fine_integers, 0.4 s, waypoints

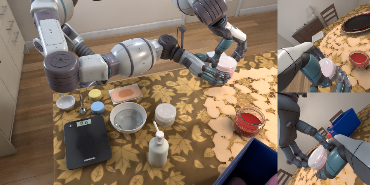R 954 -130 193, 85 46 -26, 48 -87 2, 77, tips 21 8 153, 29 105 155, 5 105 155. L 958 -123 241, 1 0 -100, -62 -78 0, 84, tips 23 -5 154, 30 -109 155, 6 -109 155. Camera 1009 -897 768, -36 61 -71, 87 49 -1
95351,-12981,19339,-22106,-5898,-17023,7675,2113,758,15310,2888,10457,15473,537,10488,15455,95824,-12314,24127,-29645,10342,-108,8370,2253,-527,15357,3010,-10936,15464,561,-10939,15461

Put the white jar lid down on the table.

95284,-12900,19442,-22105,-5885,-17014,6171,2498,4968,14700,2972,7749,15059,570,8945,15139,95629,-12360,24474,-29794,9733,2,6748,2241,-2333,15302,2910,-9697,15466,559,-10383,15362
